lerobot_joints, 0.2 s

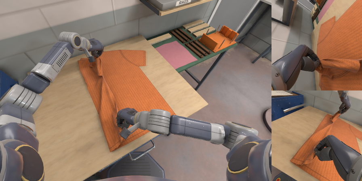R joints 46 38 -114 123 20 -63 58, 270 67 208, -23 32 -92, 83 56 -2, 0, tips 15 52 119, 18 58 125, 3 56 125, -12 53 121, -28 54 109. L joints 35 64 -67 57 61 -50 -40, 701 235 245, 29 23 -93, -68 73 -3, 0, tips 16 -46 121, 17 -59 126, 3 -55 124, -13 -51 122, -28 -53 110. Torso joints 659. Base. Head 0 57. Camera 104 0 775, 54 0 -84, 0 -100 0
{"right_j1.pos": 46.4, "right_j2.pos": 38.2, "right_j3.pos": -114.3, "right_j4.pos": 122.6, "right_j5.pos": 20.1, "right_j6.pos": -62.8, "right_j7.pos": 58.0, "right_grip.pos": 0, "right_thumb_x.pos": 14.7, "right_thumb_y.pos": 52.5, "right_thumb_z.pos": 119.3, "right_index_x.pos": 18.0, "right_index_y.pos": 58.2, "right_index_z.pos": 125.1, "right_middle_x.pos": 2.9, "right_middle_y.pos": 56.1, "right_middle_z.pos": 124.6, "right_ring_x.pos": -12.2, "right_ring_y.pos": 52.8, "right_ring_z.pos": 121.4, "right_little_x.pos": -27.6, "right_little_y.pos": 54.4, "right_little_z.pos": 109.4, "left_j1.pos": 34.8, "left_j2.pos": 64.5, "left_j3.pos": -66.9, "left_j4.pos": 57.2, "left_j5.pos": 61.3, "left_j6.pos": -50.3, "left_j7.pos": -39.9, "left_grip.pos": 0, "left_thumb_x.pos": 15.7, "left_thumb_y.pos": -46.3, "left_thumb_z.pos": 121.2, "left_index_x.pos": 16.6, "left_index_y.pos": -58.8, "left_index_z.pos": 125.7, "left_middle_x.pos": 3.4, "left_middle_y.pos": -54.6, "left_middle_z.pos": 124.4, "left_ring_x.pos": -12.6, "left_ring_y.pos": -50.6, "left_ring_z.pos": 122.0, "left_little_x.pos": -27.9, "left_little_y.pos": -52.6, "left_little_z.pos": 109.5, "t1.pos": 659.2, "forward.pos": 0.0, "left.pos": 0.0, "turn_left.pos": 0.0, "pan.pos": -0.1, "tilt.pos": 57.2}

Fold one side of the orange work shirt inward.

{"right_j1.pos": 51.2, "right_j2.pos": 40.2, "right_j3.pos": -118.0, "right_j4.pos": 121.8, "right_j5.pos": 21.8, "right_j6.pos": -57.3, "right_j7.pos": 57.0, "right_grip.pos": 0, "right_thumb_x.pos": 19.2, "right_thumb_y.pos": 71.7, "right_thumb_z.pos": 107.8, "right_index_x.pos": 19.5, "right_index_y.pos": 39.4, "right_index_z.pos": 117.1, "right_middle_x.pos": 4.2, "right_middle_y.pos": 47.7, "right_middle_z.pos": 120.6, "right_ring_x.pos": -12.3, "right_ring_y.pos": 53.1, "right_ring_z.pos": 121.4, "right_little_x.pos": -27.5, "right_little_y.pos": 54.3, "right_little_z.pos": 109.4, "left_j1.pos": 31.8, "left_j2.pos": 63.4, "left_j3.pos": -67.6, "left_j4.pos": 55.0, "left_j5.pos": 58.1, "left_j6.pos": -47.1, "left_j7.pos": -37.7, "left_grip.pos": 0, "left_thumb_x.pos": 19.5, "left_thumb_y.pos": -71.8, "left_thumb_z.pos": 106.4, "left_index_x.pos": 19.5, "left_index_y.pos": -37.4, "left_index_z.pos": 116.5, "left_middle_x.pos": 4.5, "left_middle_y.pos": -46.3, "left_middle_z.pos": 120.2, "left_ring_x.pos": -12.6, "left_ring_y.pos": -50.9, "left_ring_z.pos": 122.0, "left_little_x.pos": -27.7, "left_little_y.pos": -53.5, "left_little_z.pos": 109.5, "t1.pos": 659.2, "forward.pos": -0.2, "left.pos": -0.1, "turn_left.pos": 0.0, "pan.pos": -0.1, "tilt.pos": 57.1}
